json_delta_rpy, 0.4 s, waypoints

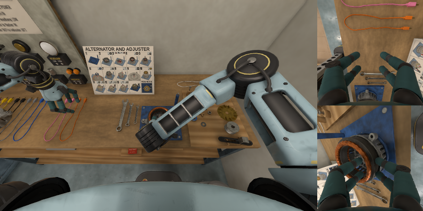R 356 8 71, 53 -9 -85, -82 21 -53, 27, tips 19 -24 131, 19 19 129, -19 20 130, -19 -24 131. L 425 416 158, 0 0 -100, 100 1 0, 44, tips 19 30 131, 19 -30 131, -19 -30 131, -19 30 131. Base. Head 0 54. Camera 126 2 580, 58 0 -81, 0 -100 0

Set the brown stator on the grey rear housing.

{"right": {"position": {"x": -0.9, "y": 0.1, "z": 18.2}, "rotation": {"roll": 0.0, "pitch": 0.1, "yaw": 0.0}, "grip": 0.36, "thumb": {"thumb_x": 0.3, "thumb_y": -0.8, "thumb_z": -0.1}, "index": {"index_x": 0.0, "index_y": 13.6, "index_z": 2.1}, "middle": {"middle_x": 0.0, "middle_y": 9.7, "middle_z": 2.1}, "ring": {"ring_x": 0.0, "ring_y": -0.2, "ring_z": -0.1}}, "left": {"position": {"x": -0.1, "y": 0.0, "z": 0.3}, "index": {"index_x": 0.0, "index_y": 0.2, "index_z": -0.1}, "middle": {"middle_x": 0.0, "middle_y": -0.3, "middle_z": -0.1}, "ring": {"ring_x": 0.0, "ring_y": 0.1, "ring_z": -0.1}}, "base": {"forward": -0.1, "left": -0.1, "turn_left": 0.0}, "head": {"pan": -0.1, "tilt": 0.0}}
